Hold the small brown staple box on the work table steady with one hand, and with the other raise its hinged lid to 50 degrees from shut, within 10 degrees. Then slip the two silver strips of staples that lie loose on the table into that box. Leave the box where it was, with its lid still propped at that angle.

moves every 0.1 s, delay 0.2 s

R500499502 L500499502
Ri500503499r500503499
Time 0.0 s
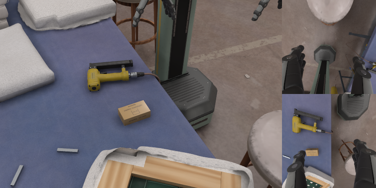C545 R512628484500600499588501547126t500425645i523574647m500574647r477574647e469543546 L620624489501600500412500453126t500576645i523426647m500426647r477426647e638545566

Ri500511495r500511495
R501499501i500517491r500517491
Ri500520489r500520489
hold
Ri500513490r500513490
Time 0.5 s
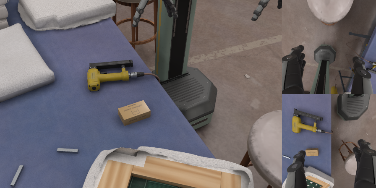C545 R512628484500600500588500547126t500425645i523585641m500574647r477585641e469543546 L620624489501600500412500453126t500576645i523426647m500426647r477426647e638545566

Ri500507494r500507494
Ri500504497r500504497
hold
R500500502i500504496r500504496 L501501502
R500504502e501506498 L501505502e499507498
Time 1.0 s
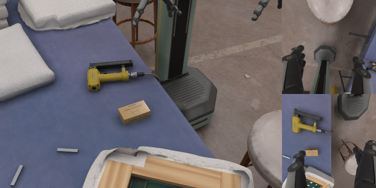C545 R512628484500600500588500547126t500424645i523598633m500574647r477598633e469543546 L620624489501600500412500453126t500576645i523426647m500426647r477426647e638545566

R501510501e501512498 L501510502e498513499
R501516501e502517498 L500516501e498519499
R500520501e501520498 L500520501e499522498
R500523502e500522497 L500524502e500523497
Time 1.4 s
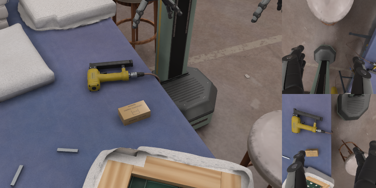C545 R512630484500600499588500547126t500424645i523601630m500574647r477601630e469545546 L620626489501600500412500453126t500576645i523426647m500426647r477426647e638548566

R501523502e500522497 L501524502e500523498
R501521502e500521497 L501521502e500522498
R500519502e501520498 L501519502e499522498
R500518501e501519499 L500518501e498521499
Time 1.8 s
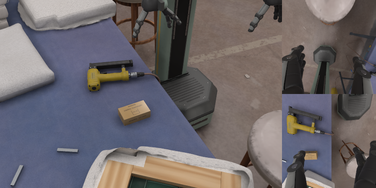C545 R512641484500600500588500547126t500424645i523602629m500574647r477602629e469554545 L620637489501600500412500453126t500576645i523426647m500426647r477426647e639557566

R500517501e501520499 L500518502e497521499
R500519502e501521498 L500519502e498522499
R501520502e501521498 L500520502e499522498
R501518501e501520498 L501519501e498521499
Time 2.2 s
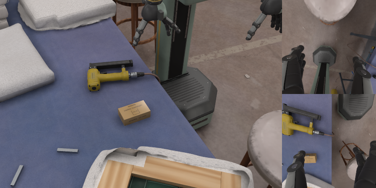C545 R512650484500600500588500547126t500424645i523602629m500574647r477602629e469563545 L620646489501600500412500453126t500576645i523426647m500426647r477426647e639566566

R501518501e501520498 L501519501e498521499
R500519502e501520499 L500519502e499522498
R500519502e501520499 L500519502e499522498
R500518501e501520499 L501519501e498521499
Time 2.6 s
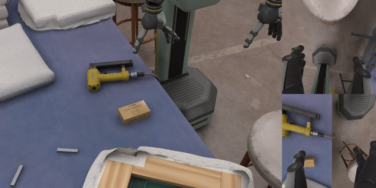C545 R512659484500600500588500547126t500424645i523602629m500574647r477602629e469572545 L620655489501600500412500453126t500576645i523426647m500426647r477426647e639575566

R501519501e501520498 L501519501e498521499
R501519501e501520498 L500519502e498521499
R500518501e501520499 L500519502e498521499
R500519502e501520499 L500519502e498522499
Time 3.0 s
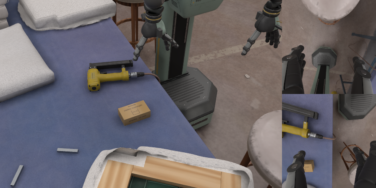C545 R512668484500600499588500547126t500424645i523602629m500574647r477602629e469581545 L620664489501600500412500453126t500576645i523426647m500426647r477426647e639584566

R500517502e502519499 L500517501e498521499
R501512501e503517500 L501513501e496519500
R501506501e502511500 L501507502e497513500
R500502501
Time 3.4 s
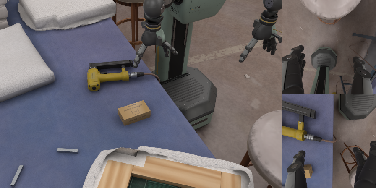C545 R512676484500600500588500547126t500424645i523602629m500574647r477602629e469590545 L620673489501600500412500453126t500576645i523426647m500426647r477426647e638593566

L500499501
hold
hold
hold
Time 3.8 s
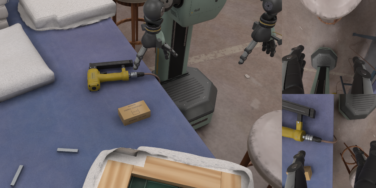C545 R512678484500600499588500547126t500424645i523602629m500574647r477602629e470593546 L620674489501600500412500453126t500576645i523426647m500426647r477426647e638595566

hold
Le502506495
Le504510492
Le504512491
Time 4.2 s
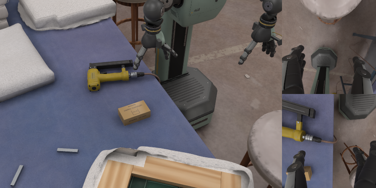C545 R512678484500600500588500547126t500424645i523602629m500574647r477602629e469593546 L620674489501600500412500453126t500576645i523426647m500426647r477426647e638596566

Rt500501500m500499500 L500500501499500500500e503511492
R498499497500504500500t500505500m500495500 L494501501496503499500e506504498
R495499490501510500500t500508500m500492500 L485501500492506498500e510497504
R490499482502515500500t500510500m500490500 L475502498486510497500e514494507
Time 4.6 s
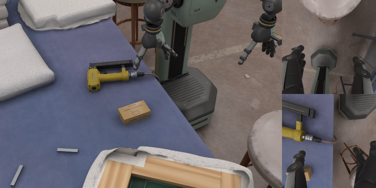C545 R512678483500600500588500547126t500425645i523602629m500573647r477602629e469593546 L619675488501600498411500454126t500576645i523426647m500426647r477426647e640600563

R487500475502520499500t500504501m500497501 L467503496481513497500
R484500469502524499500t500511502i500497503m500482503r500497503 L460503495478516497500
R483499466503526499500t500498499i500501500m500499499r500501500 L457503494476517496500
R482499465503528499500t500501499m500499499 L456504494475517496500
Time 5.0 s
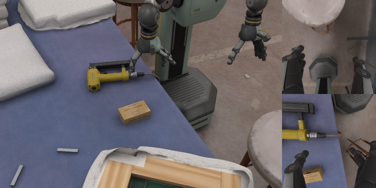C545 R507678474501600503597498522113t500433646i523602629m500564647r477602629e472593541 L607676486503597476405495470126t500576645i523426647m500426647r477426647e646597566

R483500467503528500500t500500498i500501499r500501499 L458504494475517496500
R484500468503529500500t500505501m500492501 L457504494475518496500
R484500468502529500500t500517502i500497502m500473500r500497502 L457504493475518496500e491508491
R483501468502529499500t500502500i500502498m500499500r500502498e524508474 L458505493475518496500e488511489
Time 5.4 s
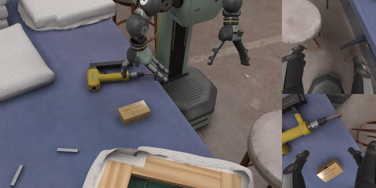C545 R499678459505600507598497480108t500436645i523601630m500561647r477601630e479595529 L588678482498581442400496498126t500576645i523426647m500426647r477426647e646596568

R483501468503528499500t500498499i500504496m500509499r500504496e528510471 L458506493476517497500e484510489
R483501466503527500500i500505496m500516498r500505496 L458506493476517497500
R481503464502527500500i500503498r500503498 L458506492475518496500
R482503466502524499500i500504496m500503499r500504496 L461506492476517496500e488524482
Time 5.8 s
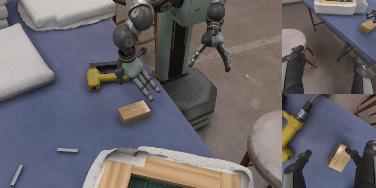C545 R492679444510599509580497441098t500440646i523599632m500556648r477599632e489599518 L569680478483557419403506524126t500576645i523426647m500426647r477426647e641599564

R485502469501520499500i500502498r500502498 L465506493478515496500e495529481
R489501474500517500500e518536475 L471505494481513497500e496527484
R491501481501514500500i500503497r500503497e507528485 L477503495484511498500e493519489
R493501487501511500500e501521490 L483501497488508498500e490512493
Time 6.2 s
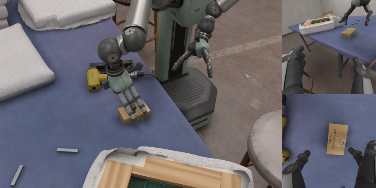C545 R486681429514599508556499417105t500438645i523600631m500561647r477600631e503613502 L551682475465529411412523542126t500576645i523426647m500426647r477426647e635608557

R496501493500508500500 L489500498492506499500e491508495
R498500497 L494500499495503500500
R500499500499502500500 L499500500498501500500
hold
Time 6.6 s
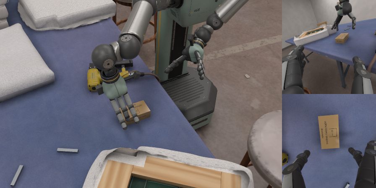C545 R483682423515599508543500410105t500438645i523600631m500561647r477600631e505621497 L544683473456516412418532547126t500576645i523426647m500426647r477426647e632613554

L501498501
hold
hold
R501499503
R501498504 L501498502
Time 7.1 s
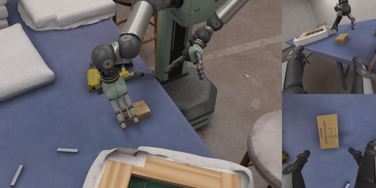C545 R483682423515599507542500409105t500438645i523600631m500561647r477600631e504622497 L544683473456516412418533547126t500576645i523426647m500426647r477426647e631614553

R501498504
hold
hold
R502506502t500501500i500502498m500499500r500502498e498502500
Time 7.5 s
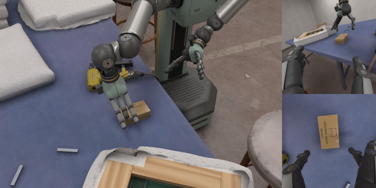C545 R483682423516599507542500409105t500438645i523600631m500561647r477600631e504621498 L544683473456516412418533547126t500576645i523426647m500426647r477426647e631613554

R505514503t500504500m500496500e495499502
R506517503t500508500m500492500e494499502
R507517502500499500500t500511500m500490500e494499502
R506516502m500488500
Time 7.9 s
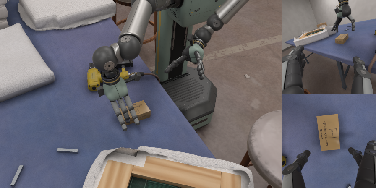C545 R484685424515599507542500409104t500439645i523600632m500560647r477600632e503620498 L544683473456516412418533547126t500576645i523426647m500426647r477426647e631613554

R505512502t500507500m500488500
R503506503t500505500m500488500
Rt500505500m500488500
Rt500507500m500488500
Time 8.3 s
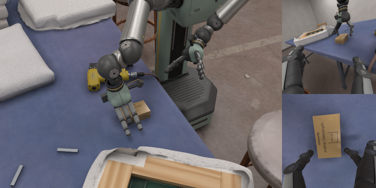C545 R486692424515599507542500409082t500448645i523600632m500547647r477600632e501619499 L544683473456516412418533547126t500576645i523426647m500426647r477426647e631613554

Rt500508500m500488500
Rt500509500m500495500
Rt500509500m500495500
Rt500499499m500495499
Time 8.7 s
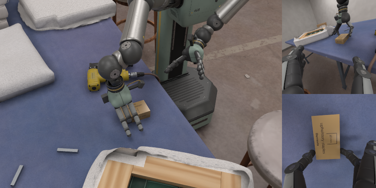C545 R486693424515599507542500409063t500454645i523600632m500534647r477600632e500619499 L544683473456516412418533547126t500576645i523426647m500426647r477426647e631613554

Rt500503499i500501499m500486497r500501499
R501499502500501500500t500508499i500497502m500479495r500497502 L500499501
R503499507500505500500t500511499i500494505m500480495r500494505 L499500499e501505497
R506499514500510500500t500515499i500494505m500480495r500494505 L497501497e503510495
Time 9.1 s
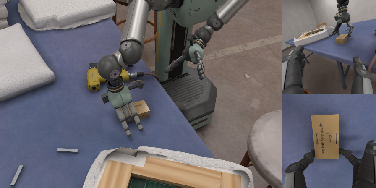C545 R486693424515599507542500409058t500455645i523599632m500532647r477599632e500619499 L544683473456516412418533547126t500576645i523426647m500426647r477426647e631613554

R509499523500515499500t500516498i500496503r500496503 L496501496e503512495
R512499529500519500500i500497502r500497502 L496501494e501512495
R514499532500521500500i500497502r500497502 L495501492e498510495
R516499531501522500500e459495529 L494502492
